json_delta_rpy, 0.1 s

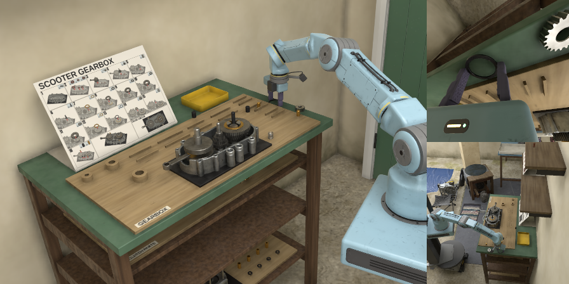R 635 -410 12, 1 0 -100, -86 51 -1, 54. Camera -102 1148 847, 48 -72 -50, -85 -52 -8

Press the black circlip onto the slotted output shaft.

{"arm": {"grip": 0.63}}
